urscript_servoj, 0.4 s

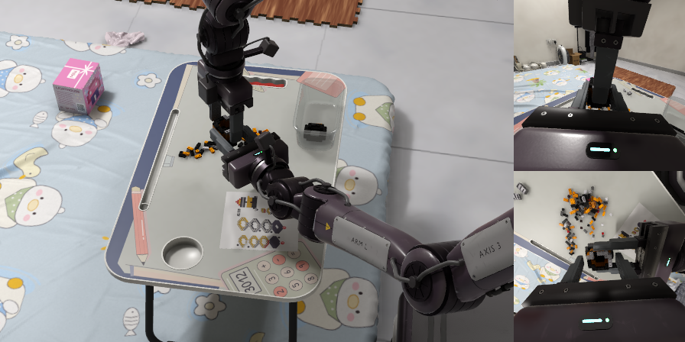R joints 88 27 -110 61 -68 8 84, 601 -214 501, 3 2 -100, -68 74 0, 60. L joints 29 -6 -59 47 7 16 24, 598 -211 487, 67 -74 -5, -74 -67 -1, 37. Torso joints 395. Camera 340 879 1568, 13 -67 -73, -99 -16 -2
servoj([1.5275, 0.4694, -1.9117, 1.0703, -1.1895, 0.1323, 1.4656]) # right
rq_move(117) # right
servoj([0.5008, -0.1013, -1.0261, 0.8277, 0.1303, 0.2840, 0.4102]) # left
rq_move(170) # left
set_torso([0.395])

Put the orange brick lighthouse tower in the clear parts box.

servoj([1.5269, 0.4670, -1.9111, 1.0646, -1.1906, 0.1364, 1.4627]) # right
rq_move(204) # right
rq_move(193) # left
